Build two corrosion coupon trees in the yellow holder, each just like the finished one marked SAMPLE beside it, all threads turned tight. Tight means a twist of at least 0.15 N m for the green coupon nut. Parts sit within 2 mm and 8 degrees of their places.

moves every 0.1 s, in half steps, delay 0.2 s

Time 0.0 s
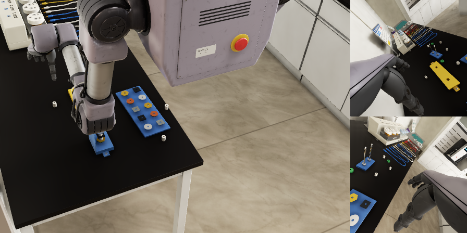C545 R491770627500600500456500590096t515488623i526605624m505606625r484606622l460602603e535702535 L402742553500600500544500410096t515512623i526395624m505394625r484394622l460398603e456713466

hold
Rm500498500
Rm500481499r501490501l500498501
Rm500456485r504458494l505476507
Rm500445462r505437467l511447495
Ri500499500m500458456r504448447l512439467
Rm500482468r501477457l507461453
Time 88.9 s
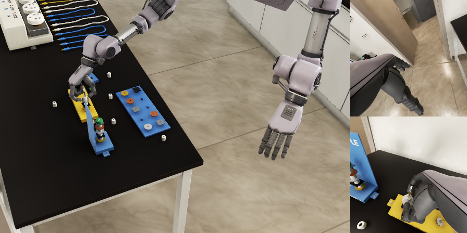C545 R423800576525590465412506453015t515525608i523567610m505544570r489540562l473538556e495736654 L586742478500600500554500584096t515512623i526395624m505394625r484394622l460398603e627743555

R498430501l500500501
R505422503500498500500t500499500i500502500m500500501
R530440512500488500500t500495500i501505500
R560468523500476500500t500492500i501508500
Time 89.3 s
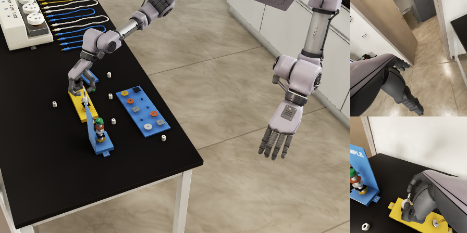C545 R424787577525590465412506453015t515525608i523567610m505544574r489540566l473538559e493733661 L586742478500600500554500584096t515512623i526395624m505394625r484394622l460398603e627743555

R579500531499472498500
R585524532499470498500
R584540530500470497500
R582548529500470497500
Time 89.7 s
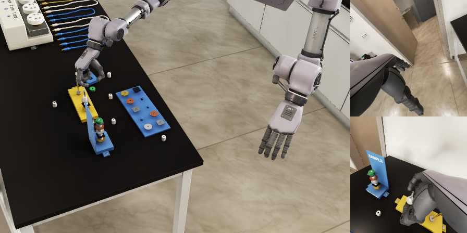C545 R437784582530590470421506439026t515518608i523575610m505544574r489540566l473538559e495730675 L586742478500600500554500584096t515512623i526395624m505394625r484394622l460398603e627743555

R578552529499470498500
R575556529499470498500
R573564526500470500500
R564566522502472499500
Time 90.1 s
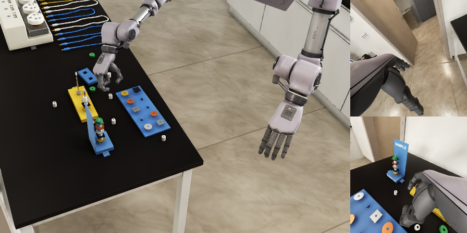C545 R455794588536590477436506423027t515518608i523575610m505544574r489540566l473538559e502730682 L586742478500600500554500584096t515512623i526395624m505394625r484394622l460398603e627743555

R544560516500478497500
R526552510499482498500
R510534502500490500500
R503520500
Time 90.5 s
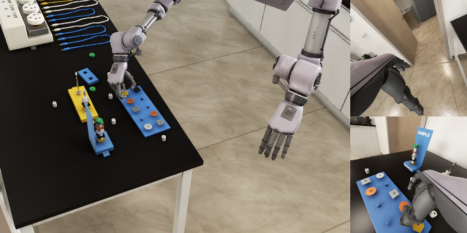C545 R467808593541590484452507412027t515518608i523575610m505544574r489540566l473538559e508734679 L587742478500600500554500584096t515512623i526395624m505394625r484394622l460398603e627743555

R498512501
hold
hold
hold
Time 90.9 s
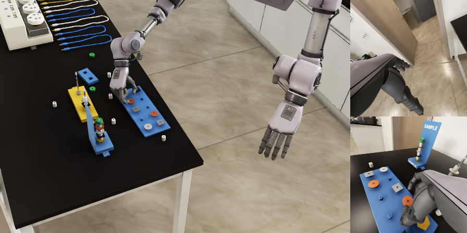C545 R468812594541590486455507411027t515518608i523575610m505544574r489540566l473538559e508735677 L586742478500600500554500584096t515512623i526395624m505394625r484394622l460398603e627743555

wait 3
R502510499
R502520499t500503500i500498500
R502520499t500507500i499495500
R500516500t500506500
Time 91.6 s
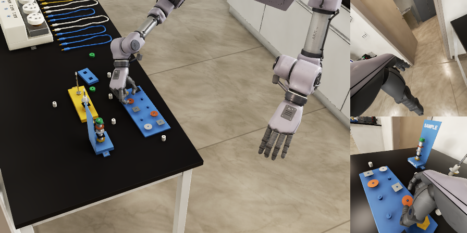C545 R468814593541590486455507411027t515518608i523575610m505544574r489540566l473538559e509736676 L586742478500600500554500584096t515512623i526395624m505394625r484394622l460398603e627743555

R498510501i500495500
Ri499495500
Rt500501500i500495500
Rt500501500
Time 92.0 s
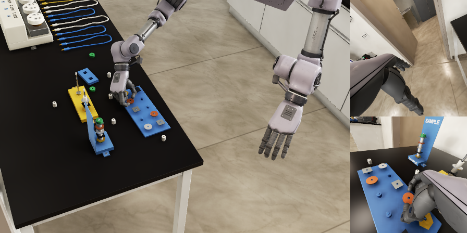C545 R468817593541590486455507411018t516524608i523569610m505544574r489540566l473538559e509737674 L586742478500600500554500584096t515512623i526395624m505394625r484394622l460398603e627743555

Rt500502500
hold
Rt500501499i500497499m500500499r500500499l500500499
Rm500500497r500500497l500500498
R500498500t500501499i500496499l500500497
R500488500t500502500m500500497r500500497
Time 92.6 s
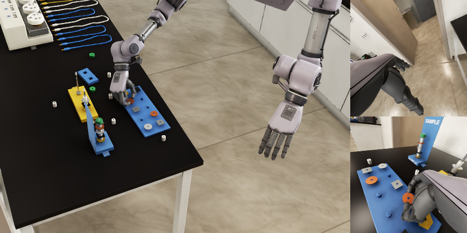C545 R467816593541590486455507411015t516525608i523565610m505544574r489540565l473538559e509737675 L586742478500600500554500584096t515512623i526395624m505394625r484394622l460398603e627743555

R497474500m500500497r500501498l500501498
R481448492t500502499r500501498
R462426485
R444420478
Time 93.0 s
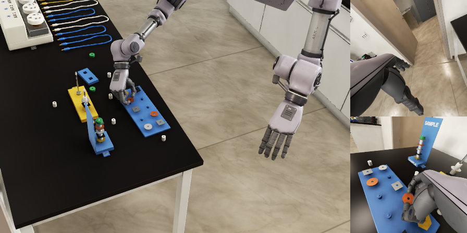C545 R467812593541590486454507411015t515525609i522564610m505544569r489541562l473538556e507735677 L587742478500600500554500584096t515512623i526395624m505394625r484394622l460398603e627743555

R433424475
R426432472
R423438472
R422446471
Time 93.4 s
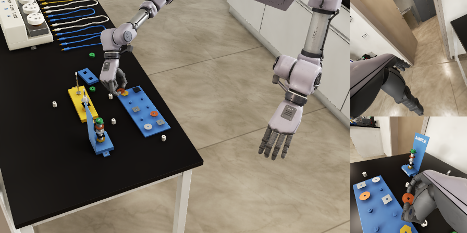C545 R454796588541590486455507411014t515525609i522565610m505544569r488541561l473539556e494729676 L586742478500600500554500584096t515512623i526395624m505394625r484394622l460398603e627743555

R421450469
R414454467
R415466468m500500501r500500501
R432492473
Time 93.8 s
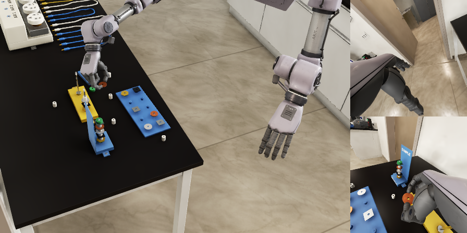C545 R437784582541590486455507411014t515525609i522565610m505544569r488541561l473539556e484725664 L586742478500600500554500584096t515512623i526395624m505394625r484394622l460398603e627743555

R458516483
R481524492
R493520498l500499501
R498510501
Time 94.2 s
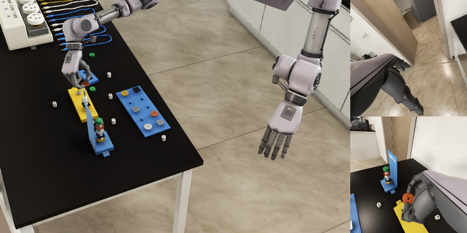C545 R424783577542590486455507411014t515525609i522565610m505544570r489541562l473539556e479725651 L586742478500600500554500584096t515512623i526395624m505394625r484394622l460398603e627743555

hold
hold
R502502499
R500504497
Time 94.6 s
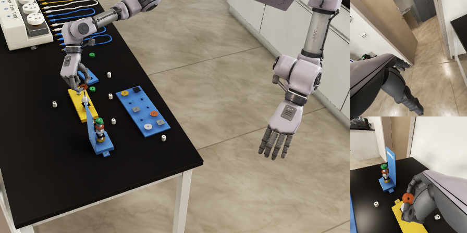C545 R424785577541590486455507411014t515525609i522565610m505544570r489541562l473538556e480725650 L586742478500600500554500584096t515512623i526395624m505394625r484394622l460398603e627743555

R499508498
R499508498
R500510500
R501512502
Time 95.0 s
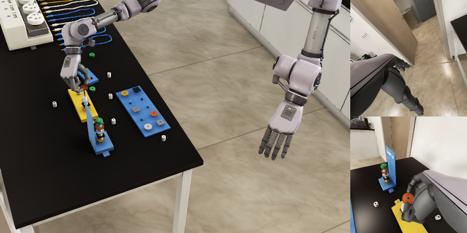C545 R424786576541590486455507411014t515525609i522565610m505544570r489541562l473538556e480725649 L586742478500600500554500584096t515512623i526395624m505394625r484394622l460398603e627743555

R500518500
R500524500
R500522500
R500518500
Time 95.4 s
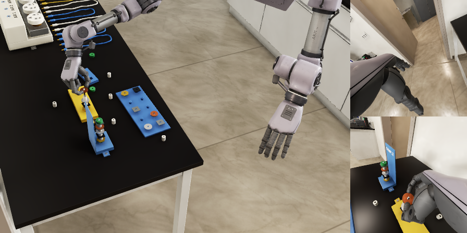C545 R424790577541590486455507411014t515525609i522565610m505544570r489541562l473538556e480726647 L586742478500600500554500584096t515512623i526395624m505394625r484394622l460398603e627743555

R500520500
R500524500t501501500i500498499
R500520500t500501500i500499500
R500512500t500499500i500501500
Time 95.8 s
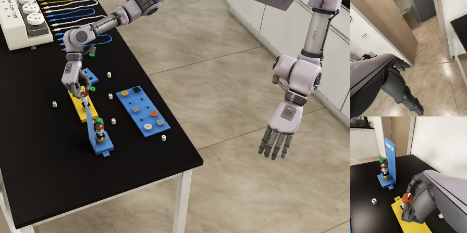C545 R424795577541590486455507411014t515525609i522565610m505544570r489541562l473538556e480726644 L586742478500600500554500584096t515512623i526395624m505394625r484394622l460398603e627743555

hold
Rt500498500i500502500
Rt500496500i501505500m500500502r500499502l500500501
Rt500493501i501508499m500500503r500499503l500500502
